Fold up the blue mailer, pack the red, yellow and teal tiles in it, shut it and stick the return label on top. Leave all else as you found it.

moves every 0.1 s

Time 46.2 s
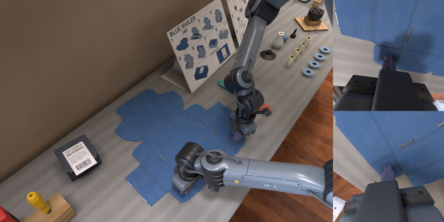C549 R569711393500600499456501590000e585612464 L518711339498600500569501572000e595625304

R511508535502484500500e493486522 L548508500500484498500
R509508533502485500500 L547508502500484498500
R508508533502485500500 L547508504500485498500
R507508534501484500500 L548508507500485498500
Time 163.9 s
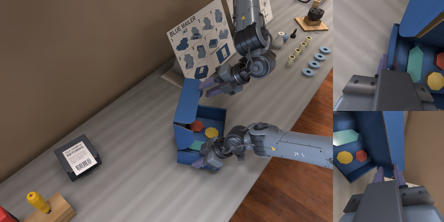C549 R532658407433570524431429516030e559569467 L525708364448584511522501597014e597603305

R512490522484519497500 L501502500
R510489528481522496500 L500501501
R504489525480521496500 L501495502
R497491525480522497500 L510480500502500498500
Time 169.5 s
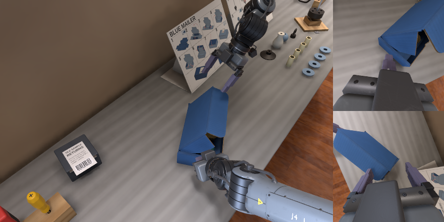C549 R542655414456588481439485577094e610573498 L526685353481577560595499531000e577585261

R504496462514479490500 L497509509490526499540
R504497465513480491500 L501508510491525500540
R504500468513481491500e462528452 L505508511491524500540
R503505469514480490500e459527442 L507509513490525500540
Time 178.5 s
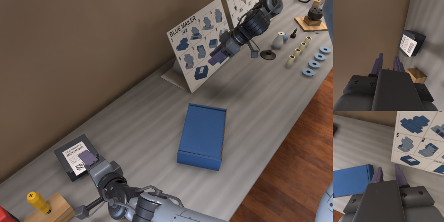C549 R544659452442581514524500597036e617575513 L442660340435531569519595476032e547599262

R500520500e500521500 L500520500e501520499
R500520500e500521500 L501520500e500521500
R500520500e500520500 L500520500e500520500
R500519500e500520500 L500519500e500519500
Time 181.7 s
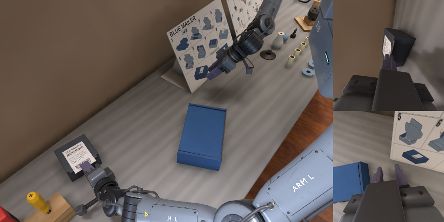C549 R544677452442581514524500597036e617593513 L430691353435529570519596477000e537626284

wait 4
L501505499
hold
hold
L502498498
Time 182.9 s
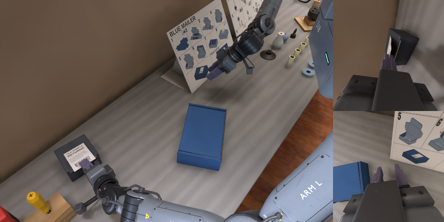C549 R544677452442581514524500597036e617593513 L432684352435531569520595476000e538624278

L511458489
L517457486
L520460490500499500500
L525469499500497500500
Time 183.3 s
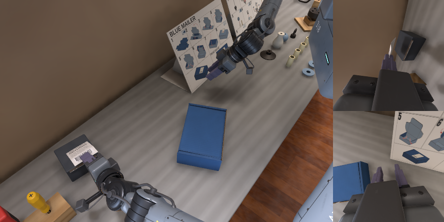C549 R544677451442581514524500597036e617593513 L439665347433531568520595476000e544617262

L531478506500496500500
L538488513501495500500
L542495518501493500500
L545499522500492500500e518509495
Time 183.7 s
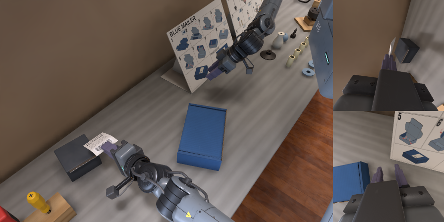C549 R544677451443581514524500597036e617593513 L457661353428531561523595478000e552616255

L546500522500492501500e517512500
L545500521500492501500
L545500521500492500500
L545500522500492500500
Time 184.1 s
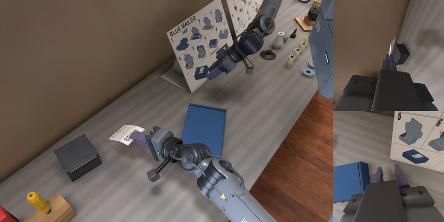C549 R544677452442581514524500597036e617593513 L477660362421531552525595481000e560622256

L545500522500492500500
L546500522500492500500
L546500521500492501500
L545500521500492501500
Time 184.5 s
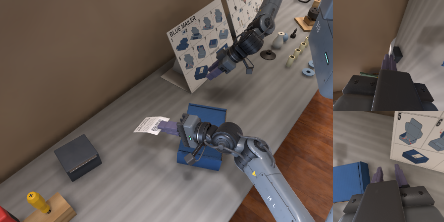C549 R544677452443581514524500597036e617593513 L494660370416532543527595484000e573636267

L545500521500491500500
L546500521500491500500
L546499521500492501500
L546499521500492501500e549513543
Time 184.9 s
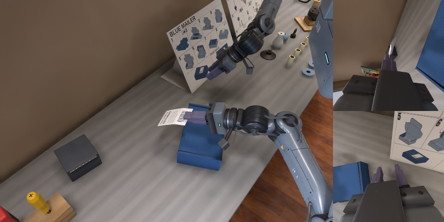C549 R544677452443581514524500597036e617593513 L517660381410531531529595488000e591646285

L546499521500492500500e563505545
L546500521500492500500e567496544
L546500521500491500500e564488542
L545500520500492501500e559482540
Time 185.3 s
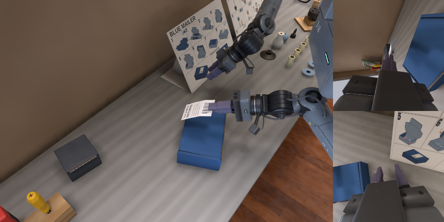C549 R544677452443581514524500597036e617593513 L538660390407531519530595492000e619645304

L542499519500493501500e550479534
L527499512500495500500
hold
hold
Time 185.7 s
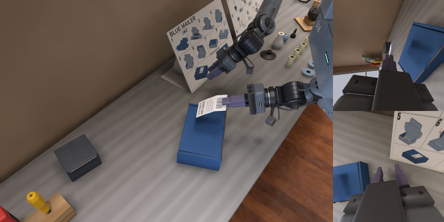C549 R544677452442581514524500597036e617593513 L547660394406531514530595493000e632639314

hold
R496500488500497498500 L498510501
R491499477500493496500 L496518502
R488498472500492496500 L493520501
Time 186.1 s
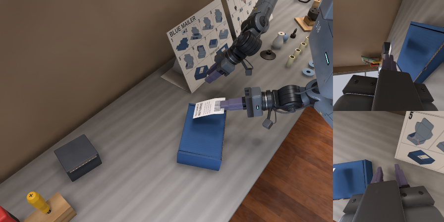C549 R542677446444582511519499598036e614596512 L546664395406531514530595493000e631640314

R490499473500493495500 L494520501
R491500474500492495500 L496521501
R490500474500492495500e463523480 L495521500
R488500469501491494500e448522474 L497523501
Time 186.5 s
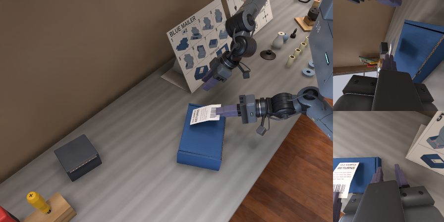C549 R537676433449586504506499600036e601606506 L544674395406531514530595493000e629641315

R485498463501489493500e442519467 L499526500
R484499460501488492500e439508465 L502526499
R485499459501488492500e437492467 L505524499
R485498459501488492500e439480469 L505520500
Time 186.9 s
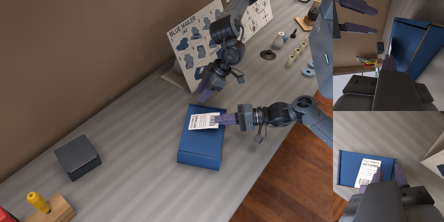C549 R530675415459591497488498599036e575609492 L545685395406531514530595493000e627642317

R484498460500488492500e446473469 L504516500
R485501462500489492500e455474470 L502510499
R487506466500490493500e467483472 L501504499
R492520476500493496500e485500481
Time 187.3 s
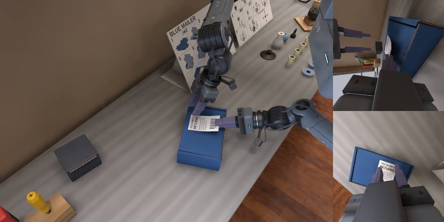C549 R523677399469595491472500596036e555599479 L545688395406531514530595493000e627642317

R497535489500497498500
R501535498e511522498
R501526500e512518501
R501518501
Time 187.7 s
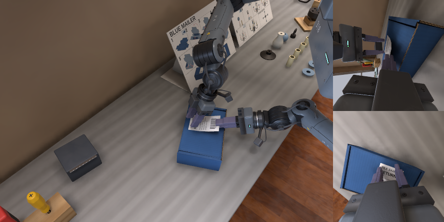C549 R523691398471595491471500596036e557606476 L546688395406531514531595493000e627642317

R501513501
R501508501
hold
hold
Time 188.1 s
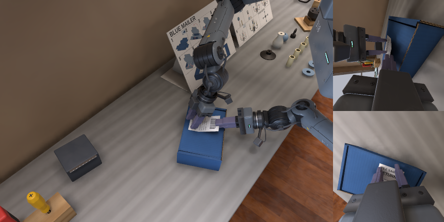C549 R523692398470595492471499596036e558607476 L545688395406531514530595493000e627642317

L500500500500500500514
hold
hold
hold
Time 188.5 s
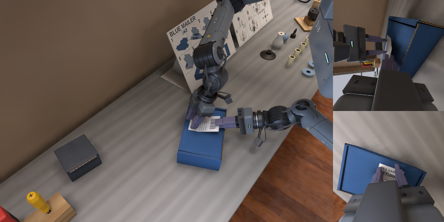C549 R523692398470595492471499596036e558607476 L545689395406531514531595493003e627642317

hold
hold
L504499499
L512498497
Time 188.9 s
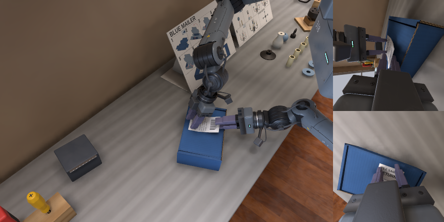C549 R523692398470595492471499596035e558607476 L546688395406531514530595493014e627642317

L522497494500500500540
L530494489500500500540
R504502500 L530489482500500500540
R510494498 L519482471500500500540
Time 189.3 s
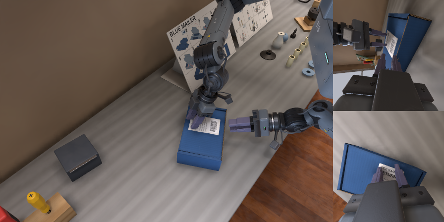C549 R523692398470595492471499596036e558607476 L557686390406531514531595493020e634638311

R517489496 L509477465500500500540
R521494494 L505475462
R521505495 L503479468
R514513498 L502489483
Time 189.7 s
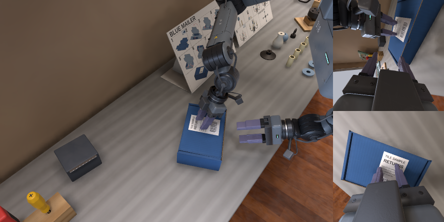C549 R533691395471595491471500596036e559609476 L560675373406532514531595493060e637634295

R505512501
R501507502
R503503501
R508494499e496497500
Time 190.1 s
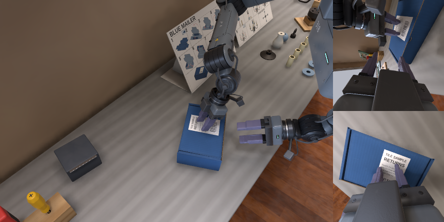C549 R534692395470595491471500596036e560611475 L560675373406531514531595493060e637634294

R515489497
R520494495
R521505495 L500500499
R514512497
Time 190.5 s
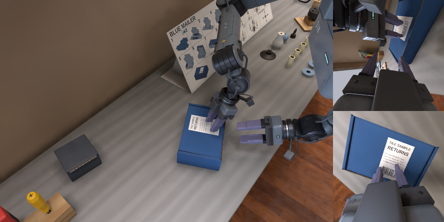C549 R541691394471595491471500596036e560612474 L560675374406531514531595493060e637634294

R505512500
R500507501
hold
hold
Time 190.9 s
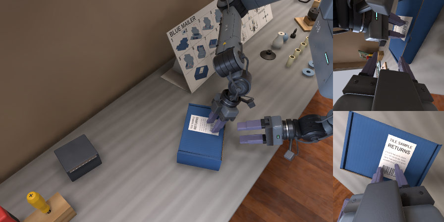C549 R543693394470595491471500596035e561613474 L560675373406531514531595493060e637634294

R501487504499500500535
R502468508e487478505
R506462519e482459512
R511467530e487449521
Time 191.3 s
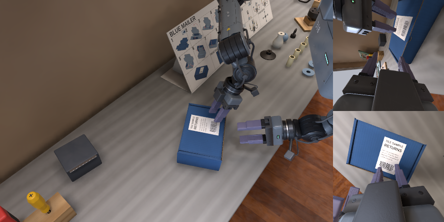C549 R545680399470595491471500596041e557604477 L560675373406531514531595493060e637634293

R516470536e498452529
R516473534e507460529
R510484521e508477518
R503495507
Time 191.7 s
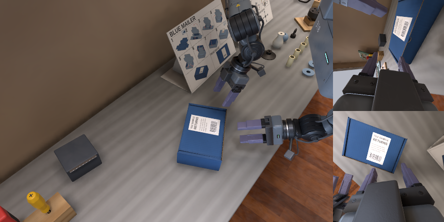C549 R550671411470595491471500596070e558587488 L560675374406531514531595493060e637634293

hold
hold
hold
hold
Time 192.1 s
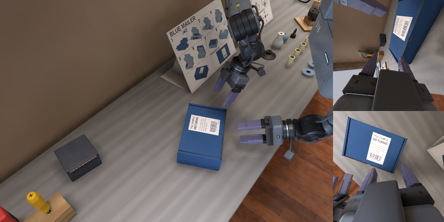C549 R550671411470595491471500596070e558587488 L560675374406531514531595493060e637634294

hold
hold
hold
hold
